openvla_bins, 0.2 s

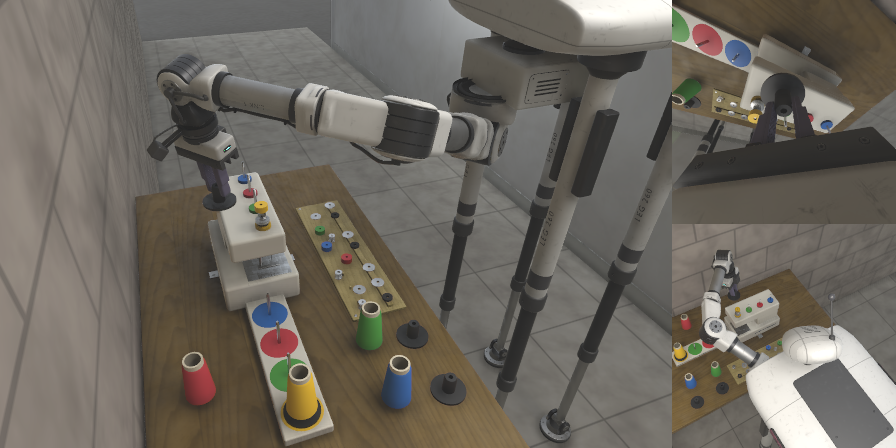R -227 -72 949, 8 71 70, -85 -32 42, 22. Base. Camera 775, 0 -81 -58

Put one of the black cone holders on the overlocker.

139 132 118 127 104 111 1 128 128 128
